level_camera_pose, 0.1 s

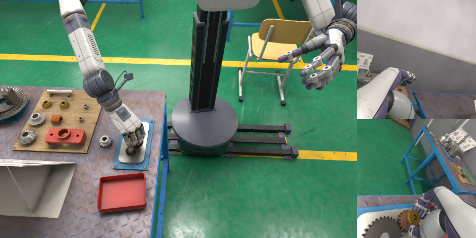R -153 712 495, 0 100 0, 76 0 -65, 24, tips 15 28 124, 21 68 125, 4 66 125, -12 62 122, -28 63 109. L 267 363 447, -87 44 -23, -6 36 93, 96, tips 15 12 123, 21 -106 124, 4 -106 125, -13 -107 122, -28 -104 102. Base. Camera 1547, 0 78 63, 100 0 0
R462678374500600500576500435024t500500500i500500500m500500500r500500500l500500500 L567591362413544477494536593096t500500500i500500500m500500500r500500500l500500500 B500500500

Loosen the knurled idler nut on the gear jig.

R462678374500600500594500466009t503525491i499484495m501493497
